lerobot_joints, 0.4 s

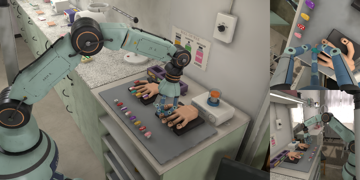R joints -3 36 70 -5 77 -17, 538 7 984, -20 -8 -98, 91 36 -22, 19, tips 0 -21 147, 14 7 148, -14 6 147. Torso joints 255. Base. Camera 287 -707 1619, 15 80 -58, 98 -18 -1
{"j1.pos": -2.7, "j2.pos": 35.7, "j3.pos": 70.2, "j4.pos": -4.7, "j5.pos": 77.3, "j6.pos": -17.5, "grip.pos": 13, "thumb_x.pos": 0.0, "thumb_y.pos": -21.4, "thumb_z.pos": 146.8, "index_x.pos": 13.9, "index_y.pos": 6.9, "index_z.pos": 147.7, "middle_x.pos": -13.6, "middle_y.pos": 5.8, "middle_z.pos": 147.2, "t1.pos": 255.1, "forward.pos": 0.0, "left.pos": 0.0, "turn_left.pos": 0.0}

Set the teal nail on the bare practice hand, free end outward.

{"j1.pos": -2.0, "j2.pos": 37.8, "j3.pos": 66.7, "j4.pos": -5.2, "j5.pos": 79.2, "j6.pos": -18.1, "grip.pos": 3, "thumb_x.pos": 0.0, "thumb_y.pos": -22.0, "thumb_z.pos": 146.5, "index_x.pos": 3.2, "index_y.pos": 5.0, "index_z.pos": 143.3, "middle_x.pos": -2.9, "middle_y.pos": 4.0, "middle_z.pos": 142.7, "t1.pos": 255.2, "forward.pos": 0.0, "left.pos": 0.0, "turn_left.pos": 0.0}
